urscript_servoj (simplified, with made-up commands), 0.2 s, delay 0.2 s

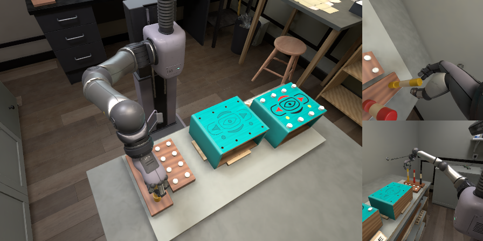R joints 115 49 86 58 -90 -76 -3, 620 -327 195, -1 -13 -99, 98 17 -3, 32, tips 13 17 105, 20 61 106, 5 62 105, -9 34 56. Torso joints 707. Base. Camera 800 -374 708, -50 33 -80, 49 87 4
servoj([2.0139, 0.8528, 1.5013, 1.0207, -1.5703, -1.3309, -0.0457])
rq_move(154)
set_thumb([0.013, 0.017, 0.105])
set_index([0.020, 0.061, 0.106])
set_middle([0.005, 0.062, 0.105])
set_ring([-0.009, 0.034, 0.056])
set_torso([0.707])
set_base([0.000, 0.000, 0.0000])

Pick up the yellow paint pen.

servoj([1.9233, 0.9458, 1.4700, 1.1767, -1.6013, -1.2125, 0.0268])
rq_move(155)
